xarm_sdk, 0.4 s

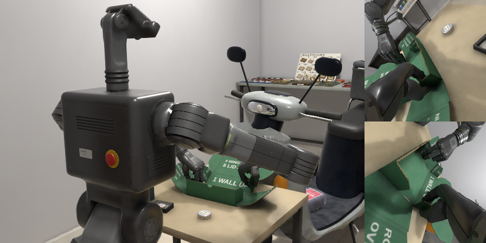R 554 -134 821, 45 0 -89, 0 100 0, 6, tips 15 35 125, 24 56 126, 7 56 125, -10 41 66, -21 39 59. L 458 73 803, 8 0 -100, -1 100 0, 0, tips 14 -40 123, 24 -52 125, 7 -52 126, -10 -43 56, -22 -42 51. Base. Camera -787 -795 1407, 79 58 -22, 58 -81 -4
right.set_servo_cartesian([554.0, -134.2, 821.3, 180.0, 26.8, -179.9])
right.set_gripper_position(49)
right.move_thumb(15.2, 35.0, 124.5)
right.move_index(23.7, 55.6, 125.5)
right.move_middle(6.7, 55.5, 125.4)
right.move_ring(-10.3, 40.6, 66.1)
right.move_little(-21.4, 39.4, 59.5)
left.set_servo_cartesian([458.5, 72.7, 802.7, -179.9, 4.7, -179.3])
left.set_gripper_position(0)
left.move_thumb(14.3, -40.3, 123.0)
left.move_index(23.6, -51.6, 125.0)
left.move_middle(6.6, -52.0, 125.6)
left.move_ring(-9.8, -43.5, 55.6)
left.move_little(-21.8, -41.6, 50.8)
base.move(0.0, 0.0, 0.0)

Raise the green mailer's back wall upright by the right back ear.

right.set_servo_cartesian([554.2, -134.4, 818.7, 180.0, 26.8, -179.8])
right.set_gripper_position(0)
right.move_thumb(16.1, 52.1, 119.0)
right.move_index(21.9, 46.6, 122.9)
right.move_middle(5.8, 47.2, 122.2)
right.move_ring(-10.4, 40.7, 65.8)
right.move_little(-21.3, 39.4, 58.4)
left.set_servo_cartesian([458.1, 73.7, 797.4, -180.2, 4.9, -179.4])
left.move_thumb(22.9, -73.5, 104.9)
left.move_index(18.9, -34.1, 116.4)
left.move_middle(3.8, -30.3, 110.7)
left.move_ring(-9.9, -43.7, 55.4)
left.move_little(-21.4, -41.6, 50.8)
